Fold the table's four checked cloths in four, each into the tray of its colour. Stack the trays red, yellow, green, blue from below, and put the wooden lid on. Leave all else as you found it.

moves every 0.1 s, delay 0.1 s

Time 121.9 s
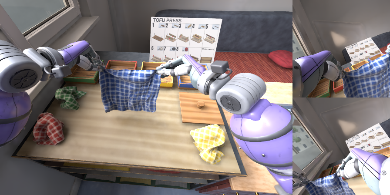C550 R513566333412540526525492597000t514542625i521549625m505547626r488547622e590591248 L463566337533587536491541409000t515456624i522449626m504454625r487453622e401580256 E500550

R501521509 L501520509
R501520511 L501519512
R501518513 L501518514
R501518515 L501519515
R501517516 L501517515
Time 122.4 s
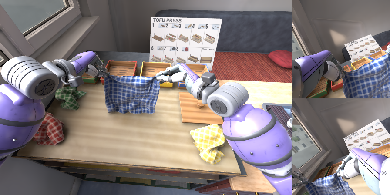C550 R513576338412540526525492597000t514542625i521549625m505547626r488547622e589593246 L463576342533587536491541409000t515456624i522449626m504454625r487453622e403584254 E500550

R501518516 L501518515
R502518515 L501518515
R502519514 L501518515
R502519515 L501518515
R501518515 L501518514
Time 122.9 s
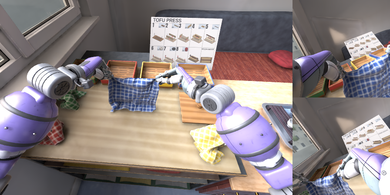C550 R514587347412540526525492597000t514542625i521549625m505547626r488547622e588592249 L464587351533587536491541409000t515456624i522449626m504454625r487453622e407587255 E500550

R500518514 L501518513500500501500
R500517512503497498500 L501518513499500502500
R500516512506494495500e513484516 L501516512499499504500
R501515511509492493500 L502515511498499505500
R500515510510490493500 L502515510497499506500
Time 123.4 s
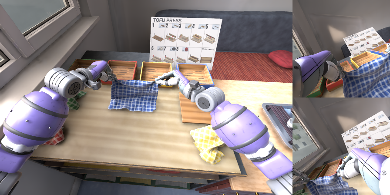C550 R514596353412541524520488597000t514542624i521549625m505547626r488547622e589589254 L464596358530588535490540409000t515456624i522449626m504454625r487453622e411588257 E500550

R499511507509490494500 L500512508498499506500
R504510508507494494500e514469523 L501509506499500505500
R505510508505496494500e499494509 L501508505499500504500
R502509506505494495500e487514498 L501508505498500503500
R499506503506493496500 L501508504498499503500
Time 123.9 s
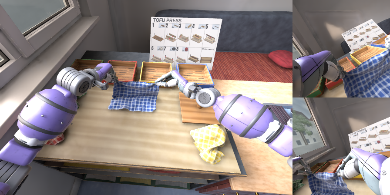C550 R515602358414548519505473596000t514542624i521549625m505547626r488547622e596576265 L465602361522592533488536407000t515456624i522449626m504454625r487453622e414588261 E500550

R499504502506495497500 L500505503499499503500
hold
R500501500501499500500
L500500500
hold
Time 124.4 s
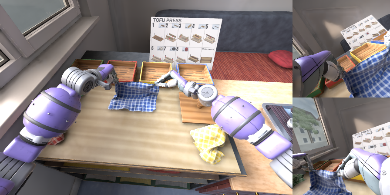C550 R515604359415551516497466594000t514542624i521549625m505548626r488547622e591583263 L465604363518593531487534407000t515456624i522449626m504454625r487453622e416588263 E500550

hold
hold
hold
R498500505 L498500505
R496500510 L496500511
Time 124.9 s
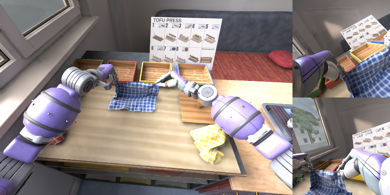C550 R515604359415550516497466594000t514542624i521549625m505548626r488547622e590583263 L465604363518593531487534407000t515456624i522449626m504454625r487453622e416588263 E500550

R494500516 L494500517
R494501518 L493501518
R493502515 L493501515
R495502509501499499500 L495502510
R497501502504496497500 L497502502502500500500
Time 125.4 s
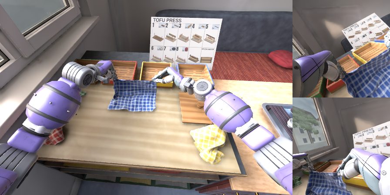C550 R512605366415550515497466594000t514542624i521549625m505548626r488547622e584584268 L462605370518593531487533407000t515456624i522449626m504454625r487453622e417586267 E500550

R499501498508493494500 L498502496504500501500
R498502492511490493500 L498503490505500502500
R498503488511489492500 L499503487506499502500
R498503485511489492500 L499504484506499501500
R499502484511489493500 L499504483505500501500
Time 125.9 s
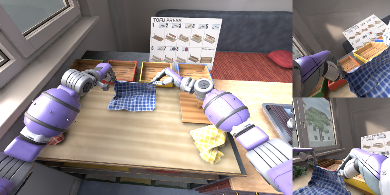C550 R511606363419558511479454586000t514542624i521549625m505548626r488547622e580586268 L461606367516591538487540409000t515456624i522449626m504454625r487453622e416588263 E500550

R499504484511489493500 L499505483505500501500
R499504484511489492500 L500506483505500502500
R498504486511489492500 L500507485505499502500
R498506487511489493500 L499507486505499502500
R498508487511489493500 L499508486505500501500
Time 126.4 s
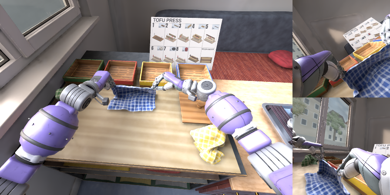C550 R511609355426567509456443569000t514543624i522549625m505548626r488547622e581587266 L460609359514587547487548413000t515456624i522449626m504454625r487453622e414593252 E500550

R499508487511489492500 L499509486505500502500
R499508487511489492500m501486491 L499510487505500502500
R499509487511489492500 L500512487505500502500
R499511488511489492500 L499512488504500502500
R499511489510489493500 L499512489503500502500
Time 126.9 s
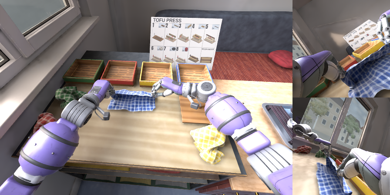C550 R510613348434575509436438547000t514544624i522549625m504548626r488547622e580588266 L460613352512583554485555418000t515455624i522449626m504454625r487453622e416597241 E500550

R499512490509490493500 L499513490502500501500
R499513490508492494500 L499514490
R500514490508492494500e502499500 L498514491
R500514491507492495500 L498514492
R500512494506494495500 L499513493
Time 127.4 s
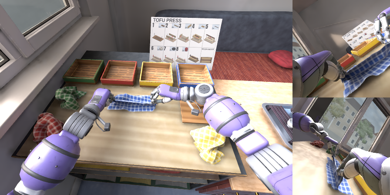C550 R509620343441580511424441525000t514544624i522550626m504548626r488547622e580588266 L459620347511582556485557419000t515455624i523449626m504454625r487453622e418599234 E500550

R500510496504496496500 L499510496
R501506498502497498500 L499506498
hold
R501500500
Rt507536477
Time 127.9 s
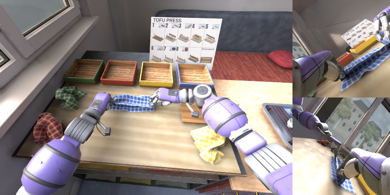C550 R509624341444582512420442517000t513547623i522551626m503550627r488547622e579588266 L459624345511582556485557419000t515455624i523449626m504454625r487453622e419600231 E500550

hold
hold
hold
hold
hold
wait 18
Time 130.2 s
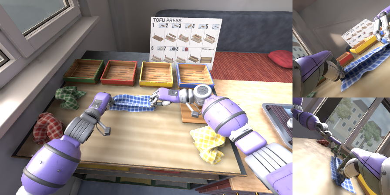C550 R509624341444582512420443518000t513550622i522551626m503552628r488547622e579588266 L459624345511582556485557419000t515455624i523449626m504454625r487453622e419600231 E500550

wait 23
Rt507532479
hold
hold
hold
hold
hold
hold
hold
hold
hold
hold
R500500500500501500500 L500499500
R501497500498503501500 L500497500499500500500
R502494500495505503500 L501493500498500500500
R503489500492508505500 L502489500497500499500
R503486500490510507500 L502485500496500499500
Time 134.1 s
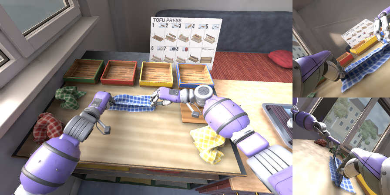C550 R510622341442581511423441524000t513550622i522552626m503552628r488547622e580588265 L460622345511583554485556418000t515455624i523449626m504454625r487453622e418600232 E500550

R504484500489511508500 L501483500495500499500
R503484499489512508500 L501482500495500499500e487491513
R502484499489511508500 L502482499495500499500e488491513
R502483499489511508500 L501481499495500499500e491492513
R502481498489512508500 L501481499495500499500
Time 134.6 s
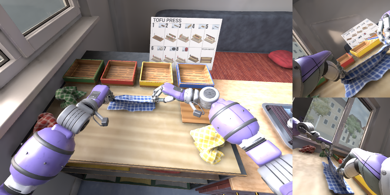C550 R511613341433574508439439550000t514550622i522551626m503552628r488547622e585589260 L460613345513587547486549414000t515455624i523449626m504454625r487453622e413596237 E500550

R502481498488512508500 L501480499494500499500
R501480498488512509500 L500479498494501499500
R501480497488511508500e517491494 L499479498494501499500
R500479495489511508500e521486495 L499477497493501499500
R500478494489511508500e523483496 L500476495493500499500
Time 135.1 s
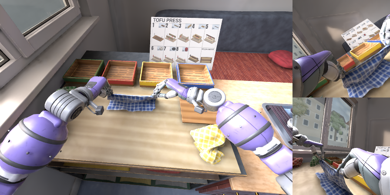C550 R511604340426567509458444571000t514550622i522551626m503552628r488547622e592587255 L461604344514591539486541410000t515455624i523449626m504454625r487453622e409592244 E500550

R500477492489512508500e524480497 L500474493493501499500
R500475489488511508500e521482496 L499474491492501499500
R498473487489511509500e511494490 L498473490492501499500
R498475487489511509500 L499475490493501500500
R498476488489511508500 L499475490493501500500
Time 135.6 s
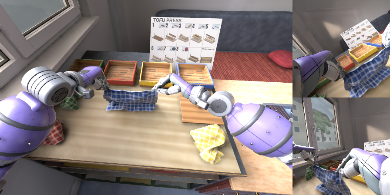C550 R510590335418557513483456588000t514550622i522552626m503552628r488547622e602579252 L460590339517595525486528405000t515455624i523449626m504454625r487453622e405587252 E500550

R500475488489510507500 L499474489493501499500
R500475487493506505500 L499473487
R500473485 L499472485
R499476486 L499476485
R499481489 L499482489
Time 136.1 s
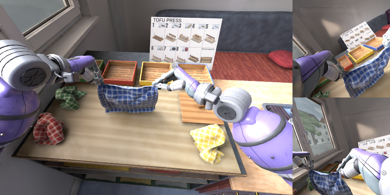C550 R510578328415551516497466594000t514550622i522551626m503551628r488547622e598587244 L460577333518597518485521403000t515455624i523449626m504454625r487453622e403581259 E500550

R499491499500500500500 L500491499
R500499509 L501500509
R501508520 L502508520
R502511527m503481489 L502510528
R503512530 L502512530
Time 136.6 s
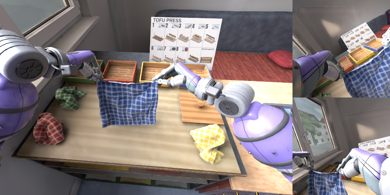C550 R510574330415551516497466594000t513550621i522551626m503553628r488547622e598586247 L460574334518597518485521403000t515455624i523449626m504454625r487453622e403579262 E500550

R503512527 L502512527
R503513524 L502513524
R502514523 L502513523
R502514523500501500500 L501514522
R502514523 L501514522
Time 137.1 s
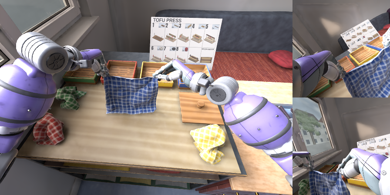C550 R511581343415551515497466594000t513550621i522551626m503552628r488547622e596584255 L461580347517597518485520403000t515455624i523449626m504454625r487453622e409580267 E500550

R502515522 L502515522
R502515521 L502515521
R502517520e496495513 L501517520500499500500
R502517519e495496512 L501517519499500500500
R503518519 L502518519
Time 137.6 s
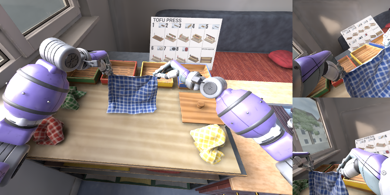C550 R512589355415551516497466594000t513550621i522551626m503552628r488547622e593582261 L462589359517597517485520403000t515455624i523449626m504454625r487453622e414581270 E500550

R502519518 L501518519499500501500
R502520518 L501520518
R501520516 L501520516499500500500
R501517513 L501517513499500500500
R501513509 L501512509
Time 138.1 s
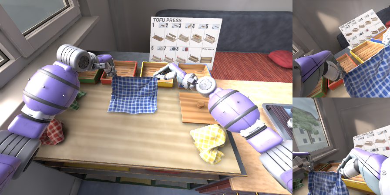C550 R513599364415551516497466594000t514550622i522551626m503551628r488547622e586584266 L463599369517597515484518403000t515455624i523449626m504453625r487453622e419581274 E500550

R501507505 L501506505
hold
hold
R500500500
hold
hold
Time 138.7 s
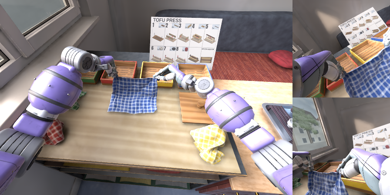C550 R514602366416551516497466594000t514550622i522551626m503551628r488547622e583585267 L463601370517597515485518403000t515455624i523449626m504454625r487453622e420581275 E500550

hold
hold
hold
hold
hold
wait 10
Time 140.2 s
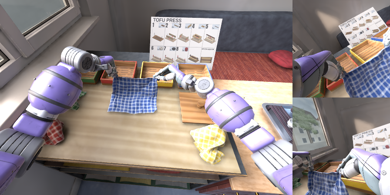C550 R514602366416551516497466594000t513550622i522551626m503551628r488547622e583585267 L463601370517597515485518403000t515455624i523449626m504454625r487453622e420581275 E500550

L500500499
R499500497502498498500 L499500496501500500500
R498500492505495497500 L498501491504500500500
R497501487508492495500 L497502485507499501500
R496502485510490493500 L496503481508499501500
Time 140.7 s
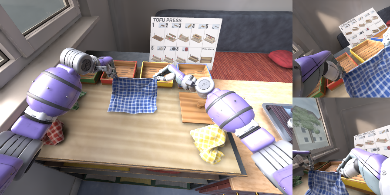C550 R513602365416552515494463593000t513550622i522551626m502552628r488547622e583586266 L462601369517597517485520403000t515455624i523449626m504454625r487453622e419583273 E500550

R495502484511489492500 L496504480509499501500
R495504482512488493500 L497505480509499501500
R497505482512488493500 L498506480509499502500
R497506482511488492500 L499507480509500502500
R498506484511489492500 L499508481508500502500
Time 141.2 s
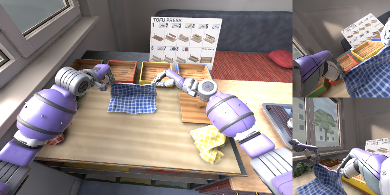C550 R511604356421560510471449581000t513550621i522551626m502552628r488547622e582589263 L461603359514593533486535407000t515455624i523449626m504454625r487453622e414589259 E500550

R498508483511489492500 L499510480508500502500
R498510483511489492500 L500511481508500503500
R498511483511488492500 L499512482508500503500
R498511486511489492500 L499513484507499501500
R497512487511489492500 L499515484506499500500
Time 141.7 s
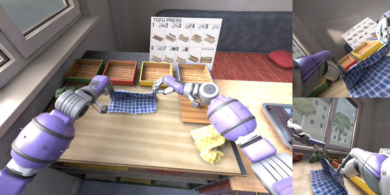C550 R510608347429570508449440562000t513551621i522551626m502553628r488547622e582590261 L460608350510588546484547413000t515455624i523449626m504454625r487453622e413595244 E500550

R497514487511489492500 L499516485505500500500
R497516488511489492500 L498516486505500500500
R498517490511489492500 L499518488505500499500
R499518491510489493500e498498504 L499519490504500499500
R499519493509490493500 L500520492
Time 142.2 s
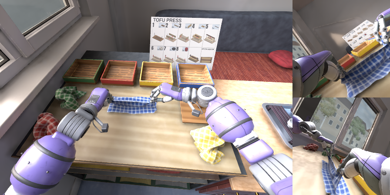C550 R509616341438578510430439537000t512551621i522551626m502553629r488547622e581591261 L459616343510583555485556418000t515455624i523449626m504454625r487453622e415599231 E500550

R500519495508491494500 L500520494
R499515497507493495500 L500517497
R500511498505495496500 L499513499
R500506499
L500502500
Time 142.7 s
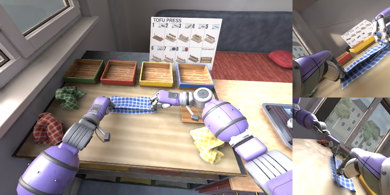C550 R509625339444582512420443519000t512551621i522550626m502553629r488547622e579590263 L459625340511582556485557419000t515455624i523449626m504454625r487453622e419601226 E500550

L500500500
hold
hold
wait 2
R501496501498502502500 L500495501
R501490501496505503500 L500489502499500501500
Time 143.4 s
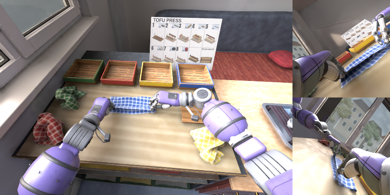C550 R509625338444582512420443518000t512551621i522550626m502553629r488547622e579590263 L459626340511582556485557419000t515455624i523449626m504454625r487453622e419601226 E500550

R501484503493508505500 L500482504497500501500
R501480504490509507500 L501479506496500501500e486492517
R502479507489511508500 L501478508496500501500
R502480508489511508500 L501479509496500501500
R502481509489511508500 L501480510496500501500
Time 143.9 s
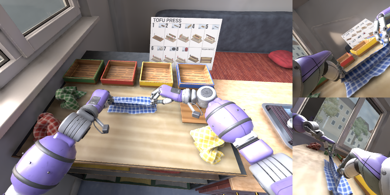C550 R510616341437577509431439539000t513551621i522550626m502553629r488547622e581590261 L459616343509585551484552416000t515455624i523449626m504454625r487453622e415598232 E500550

R502482510489511508500 L501481512496500501500
R502484511489511508500 L501483513494500500500
R501485513489511508500 L500483515493501499500
R501485515490510508500 L501484517492501499500
R501485517490510508500e502495506 L501484519491500499500
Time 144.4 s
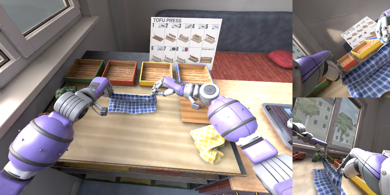C550 R510607347428569508450441563000t513551621i522551626m502553628r488547622e583590260 L460607349509590543484544411000t515455624i523449626m504454625r487453622e412594245 E500550

R502487520490511507500 L501486521490500498500
R503489522489511507500 L501487523490501498500
R502493521490510507500 L500491523491501498500
R502496522491509507500 L500494523492500498500
R501500523492508506500 L501498524493500498500
